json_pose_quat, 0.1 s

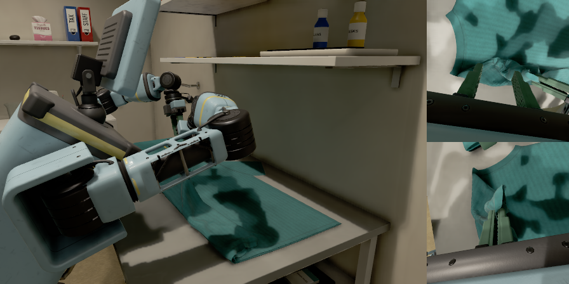R 490 155 919, -6 60 -80, 97 -13 -18, 3. L 520 278 951, 0 -31 -95, -1 -95 31, 49. Base. Camera 55 -799 1236, 48 83 -27, 86 -50 0
{"right": {"position": [0.490, 0.155, 0.919], "rotation": [0.267, -0.732, -0.601, -0.175], "gripper": 0.003}, "left": {"position": [0.520, 0.278, 0.951], "rotation": [0.156, 0.988, -0.003, 0.003], "gripper": 0.049}, "base": [0.000, 0.000, 0.000]}

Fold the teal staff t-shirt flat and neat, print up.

{"right": {"position": [0.510, 0.157, 0.899], "rotation": [0.266, -0.730, -0.597, -0.202], "gripper": 0.004}, "left": {"position": [0.537, 0.266, 0.941], "rotation": [0.145, 0.989, -0.004, 0.002]}}
